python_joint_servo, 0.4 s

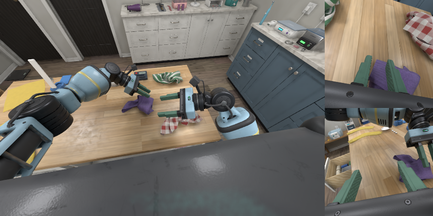R joints 29 25 -16 128 -105 67 -33, 401 -58 1018, 25 92 -31, 96 -27 -1, 70. L joints 89 10 -85 40 130 -70 98, 582 -6 905, -21 -76 -61, -98 17 12, 28. Torso joints 472. Base. Head -10 55. Camera 141 -12 1380, 57 -10 -82, -17 -99 0
right.servo_j([0.508, 0.430, -0.284, 2.232, -1.825, 1.167, -0.572])
right.gripper.move(0.070)
left.servo_j([1.556, 0.169, -1.478, 0.693, 2.276, -1.229, 1.708])
left.gripper.move(0.028)
torso.move(0.472)
base.move(0.000, 0.000, 0.000)
head.move(-0.172, 0.958)

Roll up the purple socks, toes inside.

right.servo_j([0.509, 0.430, -0.283, 2.233, -1.825, 1.167, -0.571])
left.servo_j([1.709, 0.176, -1.669, 0.840, 2.170, -1.176, 1.875])
